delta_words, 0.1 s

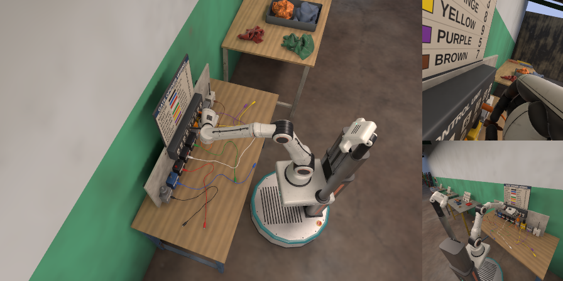R -146 1571 1065, -28 87 40, 30 -31 90, 0, tips 25 51 154, 26 79 156, 9 64 89, -14 61 79, -31 60 72. Base. Camera 1819, -5 87 50, 100 5 0

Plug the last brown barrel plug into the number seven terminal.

R left 9 away 4 tipaway 0t500504498i501495497m500500500r499500500l501500500 B500500500
